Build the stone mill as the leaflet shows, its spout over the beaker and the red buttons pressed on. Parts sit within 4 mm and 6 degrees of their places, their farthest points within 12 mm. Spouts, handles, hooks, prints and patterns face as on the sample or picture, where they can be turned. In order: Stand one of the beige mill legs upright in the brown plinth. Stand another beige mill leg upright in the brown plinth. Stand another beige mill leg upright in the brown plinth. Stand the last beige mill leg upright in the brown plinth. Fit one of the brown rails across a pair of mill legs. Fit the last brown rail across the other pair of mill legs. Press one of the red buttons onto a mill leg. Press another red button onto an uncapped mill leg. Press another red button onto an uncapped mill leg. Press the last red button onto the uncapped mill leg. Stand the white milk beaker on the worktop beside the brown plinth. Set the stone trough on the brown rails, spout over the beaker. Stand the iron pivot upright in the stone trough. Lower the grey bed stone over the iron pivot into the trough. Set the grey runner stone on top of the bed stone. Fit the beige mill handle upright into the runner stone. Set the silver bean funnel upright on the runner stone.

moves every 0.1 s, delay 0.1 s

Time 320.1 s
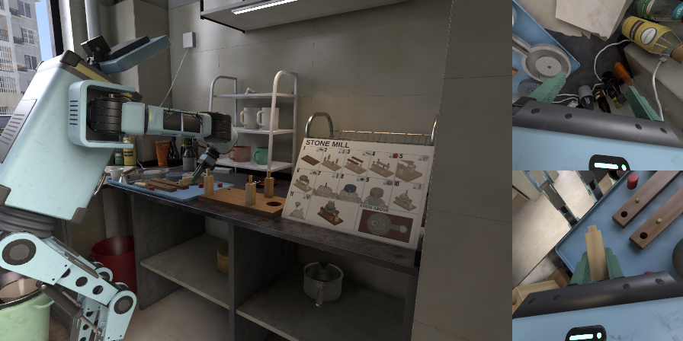C511 R432579571447579469466514593027e468517513 L325527678517591538486464592110e254505622

R514494499494506483500
R515495499494506483500
R516497499495506483500
R516497499496507483500
R516497499496507483500
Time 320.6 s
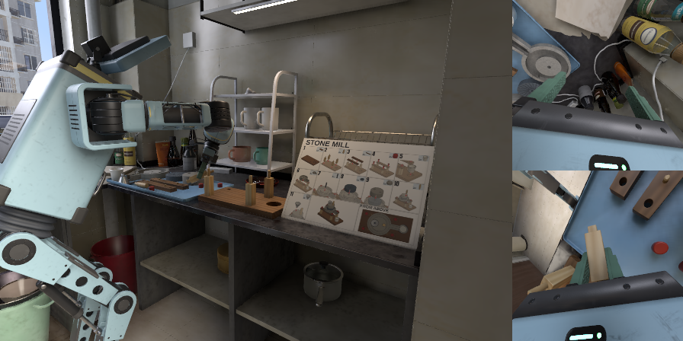C511 R441577570471589465485532594027e468508515 L325527678517591538486464592110e254505622

R517497500496507483500e495483506
R517497500497507483500
R516497499497507483500
R516498499497507483500
R517498499498507482500
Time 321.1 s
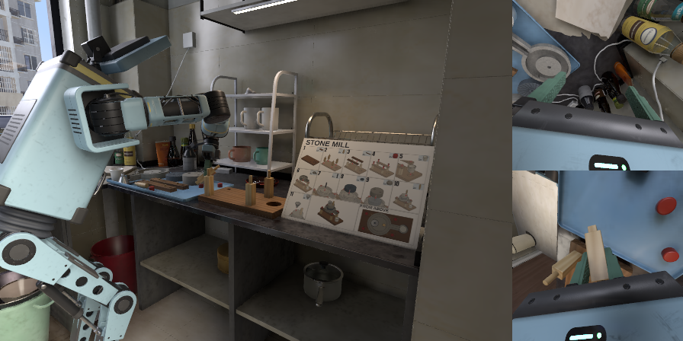C511 R450576570496592461510539592027e465500519 L325527678517591538486464592110e254506622

R517498500499507482500
R516498499499507483500
R516498499500507483500
R516498500500506483500
R517497500501506482500
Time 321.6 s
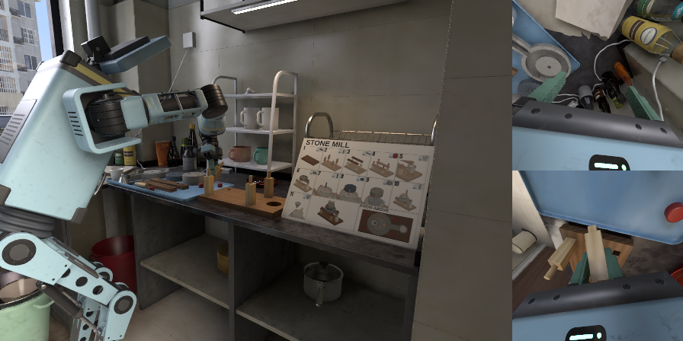C511 R459575569521589459534532588027e462496522 L325527678517591538486464592110e254506622

R516497500501506482500
R516498499502506483500
R517498499502506483500e492492506
R516498500503506482500
R514498500503506482500
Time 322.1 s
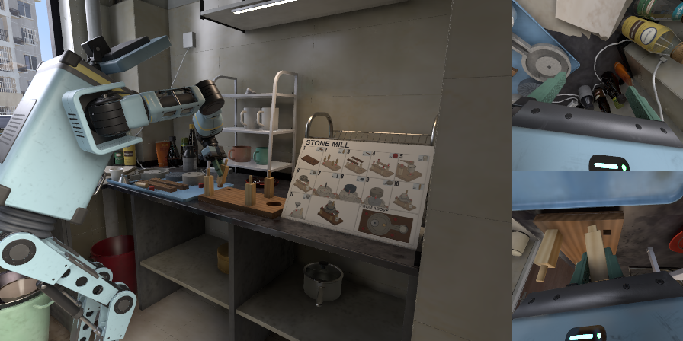C511 R469574569545579458553514584027e457492526 L325527678517591538486464592110e254506622

R512498500502505485500
R510498500502503488500
R507499499502502493500
R504499499501501497500
hold
